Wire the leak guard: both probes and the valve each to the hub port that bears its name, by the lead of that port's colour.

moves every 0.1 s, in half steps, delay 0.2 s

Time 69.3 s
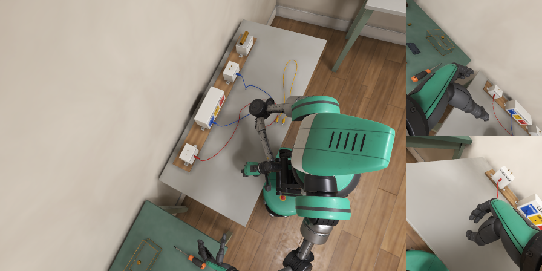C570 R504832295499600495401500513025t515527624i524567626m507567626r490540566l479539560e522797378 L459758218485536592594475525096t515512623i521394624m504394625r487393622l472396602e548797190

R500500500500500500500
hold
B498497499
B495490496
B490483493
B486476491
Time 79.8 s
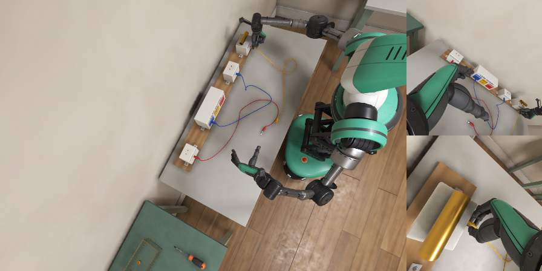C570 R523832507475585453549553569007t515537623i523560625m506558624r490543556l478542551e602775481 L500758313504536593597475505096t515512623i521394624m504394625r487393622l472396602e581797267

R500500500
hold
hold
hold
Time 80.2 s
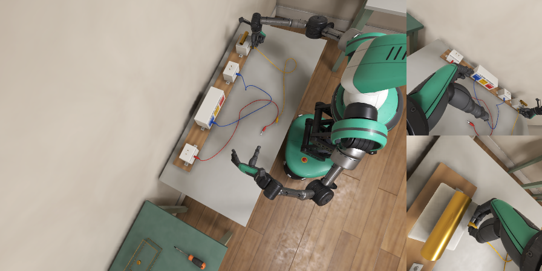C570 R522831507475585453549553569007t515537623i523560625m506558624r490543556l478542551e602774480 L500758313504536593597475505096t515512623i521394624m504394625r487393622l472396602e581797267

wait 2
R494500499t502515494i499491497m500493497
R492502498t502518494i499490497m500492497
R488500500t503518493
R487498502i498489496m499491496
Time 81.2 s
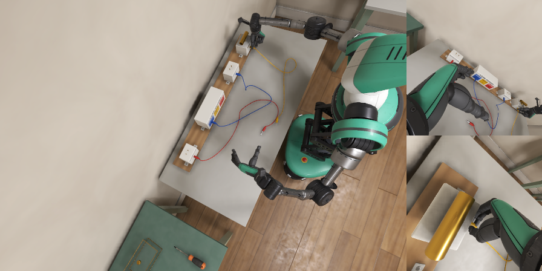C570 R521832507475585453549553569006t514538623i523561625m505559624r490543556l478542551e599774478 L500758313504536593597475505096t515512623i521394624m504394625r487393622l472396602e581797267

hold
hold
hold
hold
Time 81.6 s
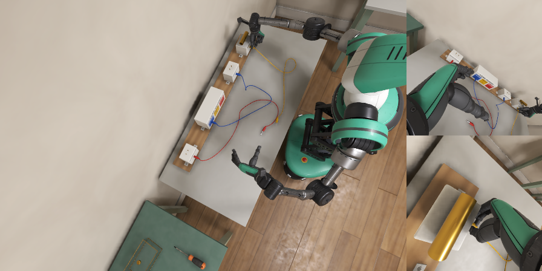C570 R520832508475585453550553569006t513539623i523561625m505559625r490543556l478542551e597773477 L500758313504536593597475505096t515512623i521394624m504394625r487393622l472396602e581797267

R493498497t503514495i499489497m501491497
R499498496t503512496i499490497m501492497
R503498493499500503500
R503498491t502511496m500493497
R503498491
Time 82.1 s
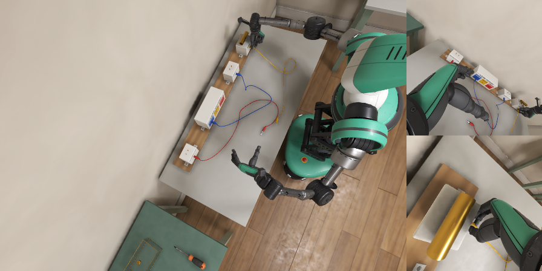C570 R521832507475585454549553569006t515538623i524561626m506559625r490543556l478542551e599774478 L500758313504536593597475505096t515512623i521394624m504394625r487393622l472396602e581797267

Rt501511496i498490497
R503498493
hold
Ri498490497
Rt500510497
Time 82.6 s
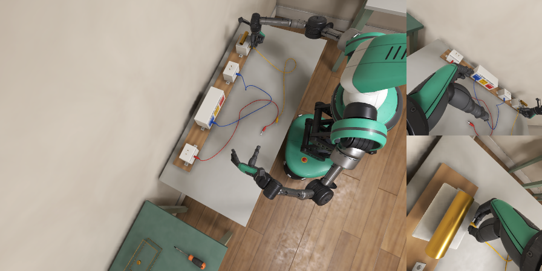C570 R521831507474585454549553569007t516538623i524561626m506559625r490543556l478542551e601774480 L499758313504536593597475505096t515512623i521394624m504394625r487393622l472396602e581797267

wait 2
R499500496t500509497i498491497m500495498r500500501l501499501
Rt499503499i499495498m500498499r500498503l501498503
R502498496t499493500i499502499m500505500r500499505l501498506
R502496496t499490501i500504500m500507501r500498505l501498507
R503496498t499489501i500504500m500507501l500499505
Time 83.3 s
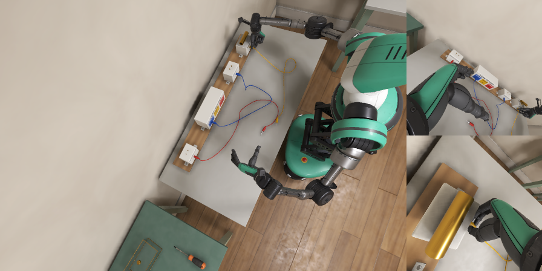C570 R521831507474585454549553569008t516538623i524562626m507559625r490542558l479541553e601774480 L500758313504536593597475505096t515512623i521394624m504394625r487393622l472396602e581797267

Rt499494501i500503500r500500502l500499503
Rm500501500r500500502
Ri500500499r500500502
Rt500501500i500499500r500500502
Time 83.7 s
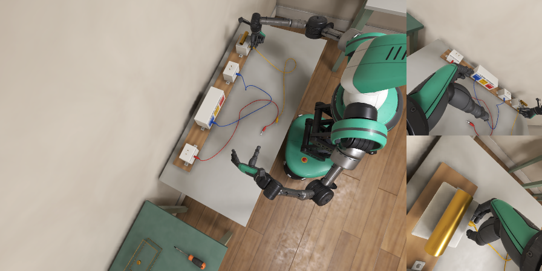C570 R521831506474585453549553569024t515527624i524566626m507566626r490541562l479539559e601774480 L500758313504536593597475505096t515512623i521394624m504394625r487393622l472396602e581797267

Rr500500502
hold
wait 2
R505492504
R510482505t500499500i500501500m500501500
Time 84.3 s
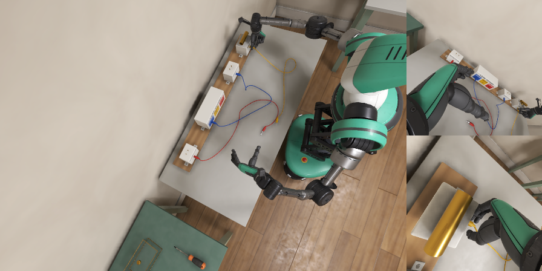C570 R521831507474585453549553569023t515528625i524566625m507566626r490541566l479539559e601774480 L500758313504536593597475505096t515512623i521394624m504394625r487393622l472396602e581797267

R521468499505496504500
R527462483513492508500
R527470456524486515500
R521484429532480520500
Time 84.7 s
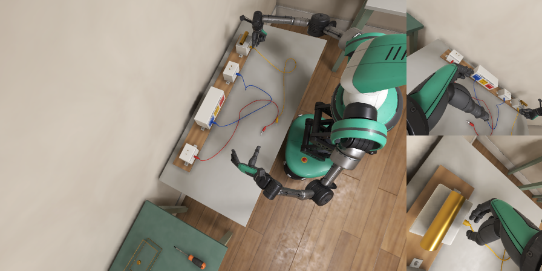C570 R524826507473585455547552572024t515527625i524566625m507567626r490541566l479539559e605774483 L499758313504536593597475505096t515512623i521394624m504394625r487393622l472396602e581797267

R518492407539474523500
R520492392545470525500
R522494383549466528500
R524494382550464529500e528504506
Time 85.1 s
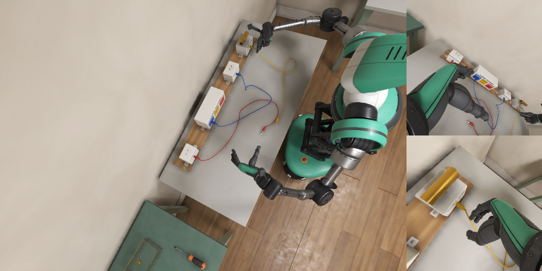C570 R529823492466590474529536589025t515527625i524567626m507567626r490541566l479539559e621776490 L500758313504536593597475505096t515512623i521394624m504394625r487393622l472396602e581797267

R525494377547462529500e512510500
R526496371546460527500e496522491
R526500364545456521500e481534481
R526504359540452514500e468538476
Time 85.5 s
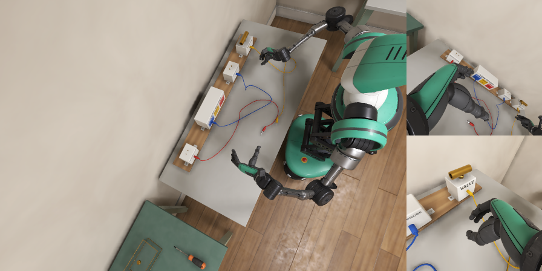C570 R534822468451587496500504600025t515527625i524567626m507567626r490541566l479539559e628778492 L500758313504536593597475505096t515512623i521394624m504394625r487393622l472396602e581797267

R526506359535450503500e457538471
R526508359530448495500e452534467
R522510362525446486500e447528463
R523516363520446475500e442522459
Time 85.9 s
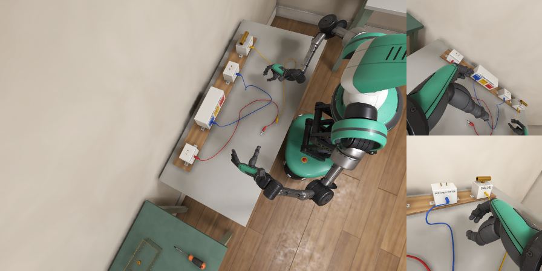C570 R540823436445584502462473589025t515527625i524567626m507567626r490541566l479539559e619787485 L500758313504536593597475505096t515512623i521394624m504394625r487393622l472396602e581797267

R521518367514446467500e437516455
R519516371511446462500e434510450
R517518379509450458500e435510444
R515516388510454460500e437508440
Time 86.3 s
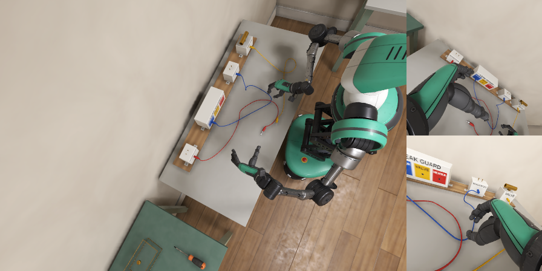C570 R544827411462592495431474567025t515527625i524567626m507567626r490541566l479539559e610790478 L500758313504536593597475505096t515512623i521394624m504394625r487393622l472396602e581797267

R512514401507460467500e446504442
R511512419506466472500
R510508441503476479500
R505504463501486487500
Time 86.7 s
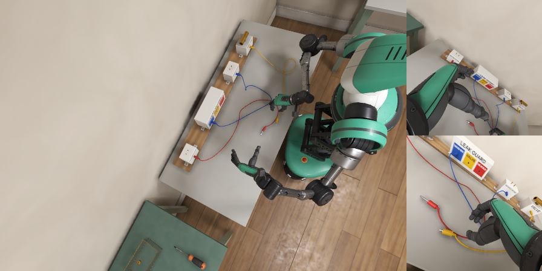C570 R548831388489599494409492540025t515527625i524567626m507567626r490541566l479539559e596792466 L500758313504536593597475505096t515512623i521394624m504394625r487393622l472396602e581797267

R502502482501492494500
hold
R501500497
hold
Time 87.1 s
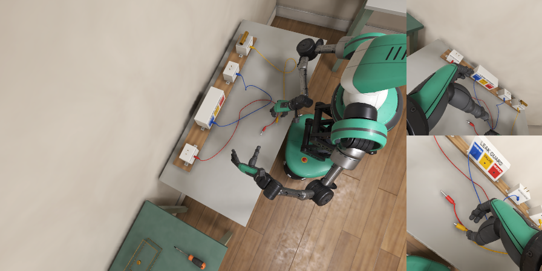C570 R550832381498600496405500530025t515527625i524567626m507567626r490541566l479539559e592792459 L500758313504536593597475505096t515512623i521394624m504394625r487393622l472396602e581797267

R500500500
R501504502
R500510500
R500522500497500499500
R500534500
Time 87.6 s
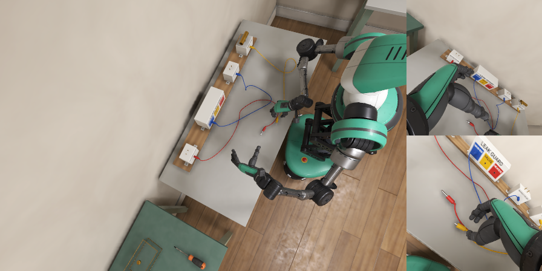C570 R550832381498600495405500530025t515527625i524567626m507567626r490541566l479539559e592793459 L500758313504536593597475505096t515512623i521394624m504394625r487393622l472396602e581797267

R500542500
R500544500e507508500
R499536498
R500524500t500501500i500499500m500499500
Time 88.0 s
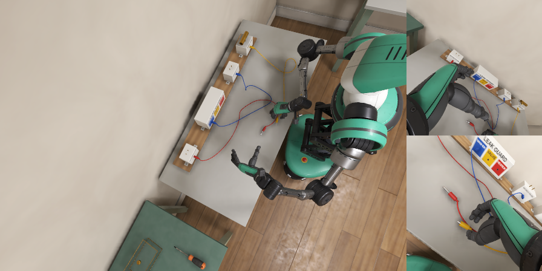C570 R550839381499600494405500530025t515527625i524567626m507567626r490541566l479539559e594795459 L500758313504536593597475505096t515512623i521394624m504394625r487393622l472396602e581797267

R502514499t500504499i500498499m500498499
R503510501499500498500t501509498i499496499m500496499r500500499l500500499
R503512501t502515496i499493498m499493498r500500497l501500497
Rt502517495i499493498m499493498
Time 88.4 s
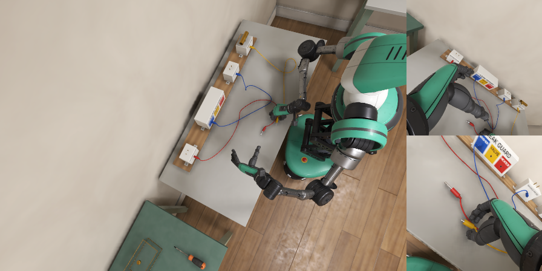C570 R549843381498600494405500531024t515527624i524566625m507566625r490541566l479539559e595796459 L500758313504536593597475505096t515512623i521394624m504394625r487393622l472396602e581797267

Rr500500497l501501497
R503508501t501509497i500495499m500496499r500500497l501501497
hold
Rr500500497l500500498
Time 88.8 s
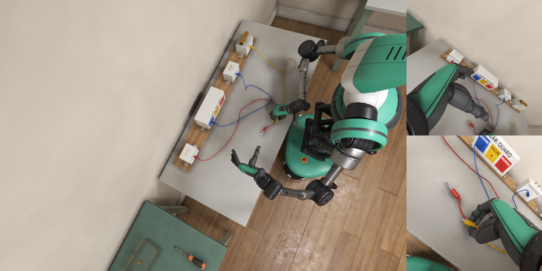C570 R549844381498600494405500530009t515537622i523562624m506561623r490541562l479539556e595796459 L500758313504536593597475505096t515512623i521394624m504394625r487393622l472396602e581797267

Rt501509497i499495499l500500498
Ri499494499m500496499r500501497l500500498
hold
R503508501
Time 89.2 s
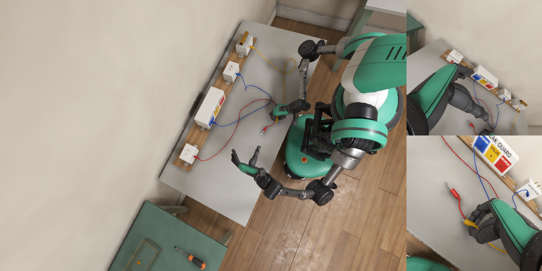C570 R549844381498600494405500531008t515537622i523561624m506560623r490540559l479540553e595796459 L500758313504536593597475505096t515512623i521394624m504394625r487393622l472396602e581797267

Rt501510497m500496499r499501499l500501499
R503506501
R503498501
R500486500t502511496i499493498m500495498r500501499l500501499
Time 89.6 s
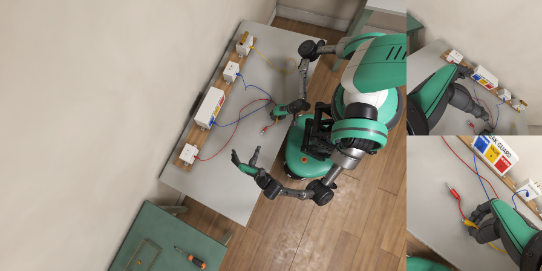C570 R549844381498600494405500531008t515537622i523561624m506560624r490542557l479540552e595796459 L500758313504536593597475505096t515512623i521394624m504394625r487393622l472396602e581797267

R495464503497506502500
R488448508494514506500
R482454516490530514500e497496502
R475464524486542519500e502504499
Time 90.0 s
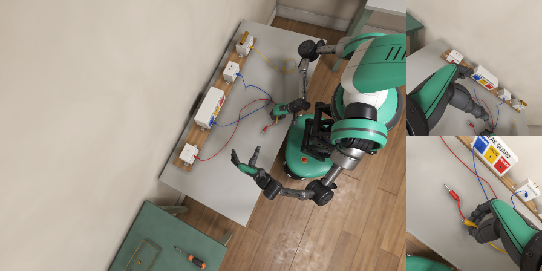C570 R549840381498600493405500532008t515538622i523561625m506560624r490543556l478541551e594795459 L500758313504536593597475505096t515512623i521394624m504394625r487393622l472396602e581797267

R471470529481552522500e507512496
R469470530479556523500e507516488
R467474531478560521500e506518484
R465476530475560516500e505520482
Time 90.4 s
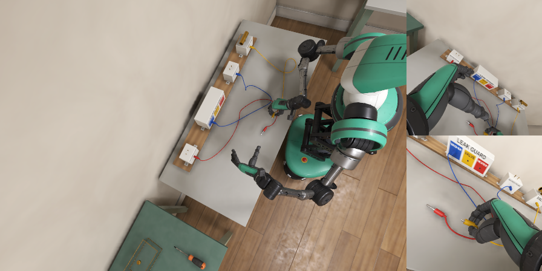C570 R542831386480597485421494561007t515538622i523561625m506560624r490543556l478542551e595797459 L500758313504536593597475505096t515512623i521394624m504394625r487393622l472396602e581797267

R461482532470558510500
R461488535466556506500
R459492536462554501500
R459496536460552497500
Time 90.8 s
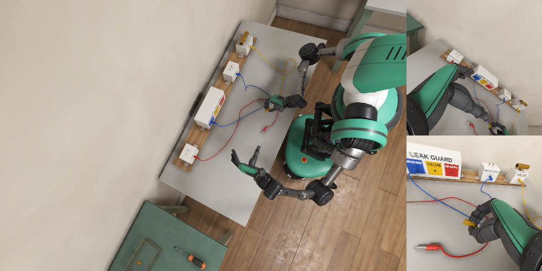C570 R535827392464591480450500587007t515538622i523561625m506560624r490543556l478542551e596800456 L500758313504536593597475505096t515512623i521394624m504394625r487393622l472396602e581797267

R458500534455548493500e511516491
R460502533454544492500
R464504533456540491500
R467506531458536491500
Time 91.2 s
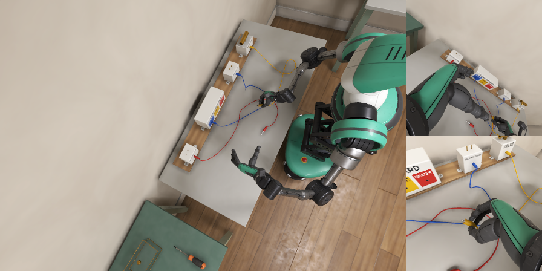C570 R526826399456584469486528595007t515538622i523561625m506560624r490543556l478542551e599805454 L500758313504536593597475505096t515512623i521394624m504394625r487393622l472396602e581797267

R473504525467530493500
R479504519474522493500
R486502511482514495500
R493502507489508498500
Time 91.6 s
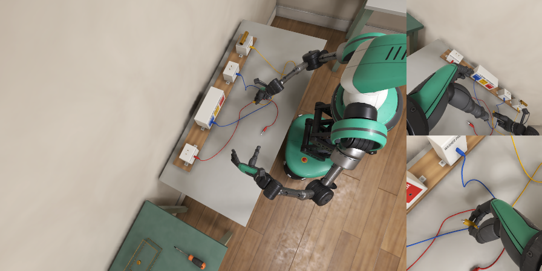C570 R519826405451576457512555583007t515538622i523561625m506560624r490543556l478542551e601808451 L500758313504536593597475505096t515512623i521394624m504394625r487393622l472396602e581797267

R497500502
hold
hold
hold
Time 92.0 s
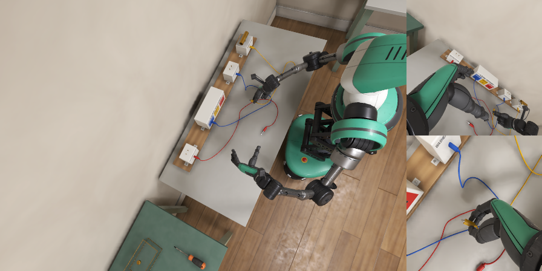C570 R517827406450573453519562576007t515538622i523561625m506560624r490543556l478542551e602809450 L500758313504536593597475505096t515512623i521394624m504394625r487393622l472396602e581797267

B503503500
B510512500
B519523501
R492504495 B527533501
B533540501
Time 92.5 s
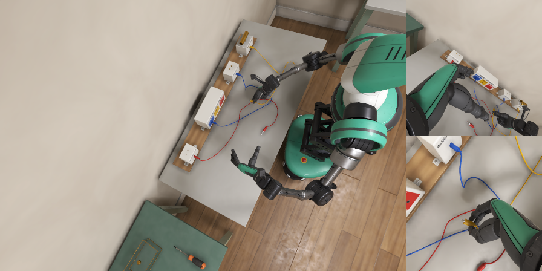C570 R515826405449572453519562576007t515538622i523561625m506560624r490543556l478542551e597808447 L498757312504536593597475506096t515512623i521394624m504394625r487393622l472396602e576797264

B535542501
B533540501
B528533501
B520524501
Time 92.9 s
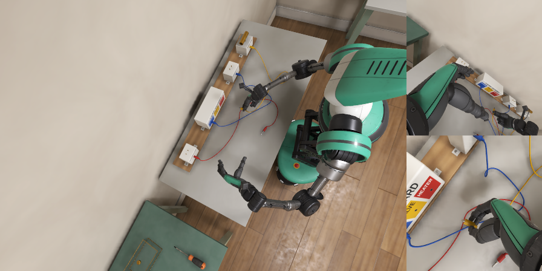C570 R495827391450573453519562576007t515538622i523561625m506560624r490543556l478542551e578809434 L478758297504535593597475506096t515512623i521394624m504394625r487393622l472396602e558797251

B511513501
R508496505498500501500
hold
hold
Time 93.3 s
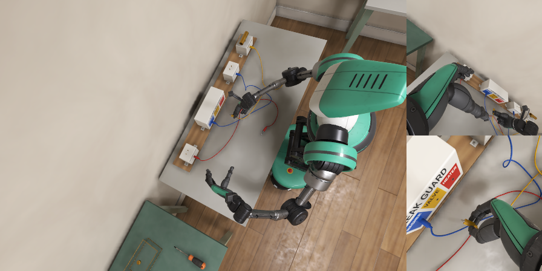C570 R485827384451573453519562577007t515538622i523561625m506560624r490543556l478542551e571809429 L469759290504535593596474506096t515512623i521394624m504394625r487393622l472396602e551797246

hold
hold
hold
hold
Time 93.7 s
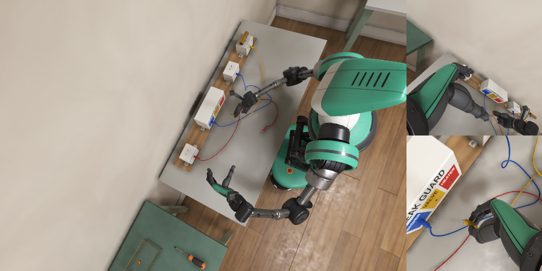C570 R487827385450573453518562576007t515538622i523561625m506560624r490543556l478542551e571809430 L470758291503536593597475506096t515512623i521394624m504394625r487393622l472396602e551797246

hold
R497500502496500498500
R489502505493502493500
R479506509487504487500
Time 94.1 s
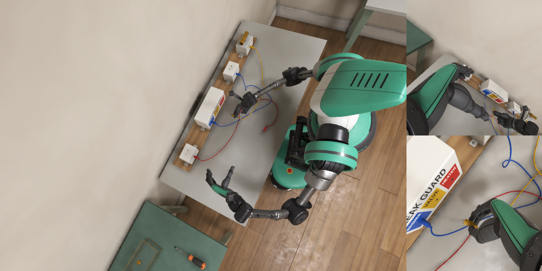C570 R486827385450573453519562576007t515538622i523561625m506560624r490543556l478542551e571809429 L470758291503536593597475506096t515512623i521394624m504394625r487393622l472396602e551797246

R470510512479506482500
R459514517473508477500e467472497
R450516522471508473500e455454508
R446514527473508477500e453444511
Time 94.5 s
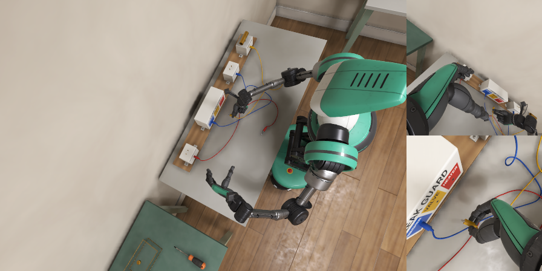C570 R482829386456572445528568567007t515538622i523561625m506560624r490543556l478542551e566806427 L470758291503536593597475506096t515512623i521394624m504394625r487393622l472396602e551797246

R448514526478506481500e457444506
R461508520488504489500e469458501
R478504514495502496500
R490500506
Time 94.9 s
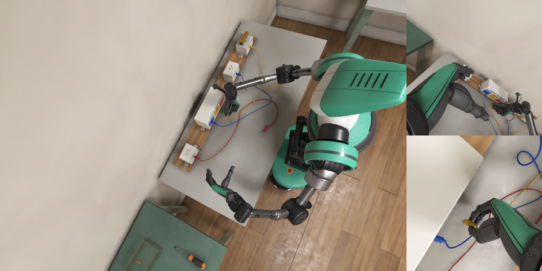C570 R472831390464567436541573554007t515538622i523561625m506560624r490543556l478542551e559797429 L470758291503536593597475506096t515512623i521394624m504394625r487393622l472396602e551797246

hold
R500500500
hold
hold
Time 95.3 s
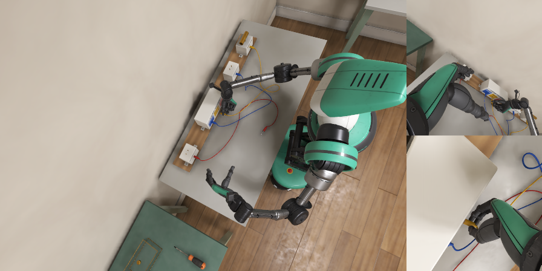C570 R469832392465567434543574552007t515538622i524561625m506560624r490543556l478542551e557794428 L470758291503536593597475506096t515512623i521394624m504394625r487393622l472396602e551797246

hold
R499500503
R495500503
R493498504
R492498503501500502500
R492498503
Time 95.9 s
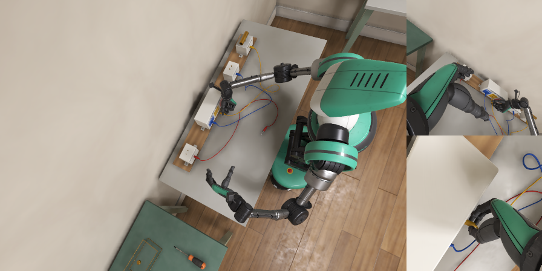C570 R468832393465567434543574552007t515538622i524561625m506560624r490543556l478542551e556793428 L470758291503536593597475506096t515512623i521394624m504394625r487393622l472396602e551797246

R492500503
R492500505500498500500
R492500505
R493500504501500502500
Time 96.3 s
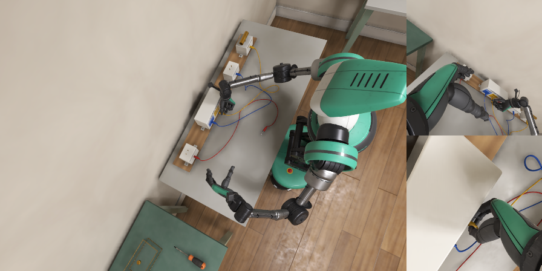C570 R466832393464567435542574552007t515538622i524561625m506560624r490543556l478542551e555793427 L470758291503536593597475506096t515512623i521394624m504394625r487393622l472396602e551797246

R495498503
R495498503
R493498504
R493500504
